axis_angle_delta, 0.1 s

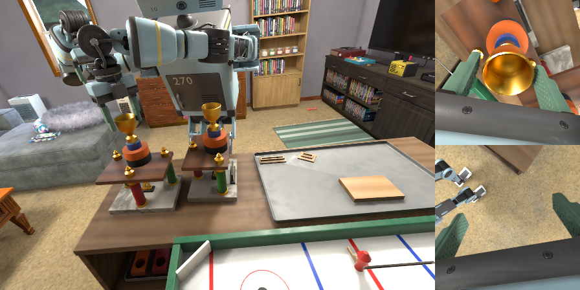R 361 -266 1140, 12 23 -97, 88 -47 0, 110. L 575 -43 1075, -1 0 -100, -87 49 1, 68. Base. Camera 1039 363 1301, -82 -25 -52, -23 97 -10

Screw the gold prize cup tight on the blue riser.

right position: 0.0 0.0 0.0
left position: 0.0 0.0 0.0; rotation: 0.01 -0.02 1.00 26.7
base: 0.0 0.0 0.0
